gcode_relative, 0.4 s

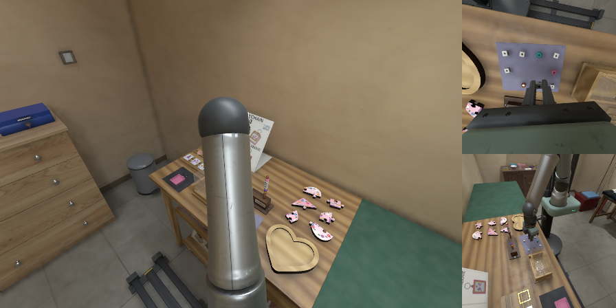R 331 -352 72, 0 0 -100, 97 23 0, 12. Base. Camera -10 84 759, 52 -61 -60, -76 -65 0

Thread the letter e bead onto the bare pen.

G91 G1 X9.2 Y-29.7 Z80.2 A0.3 B0.2 C-7.5 S10.0
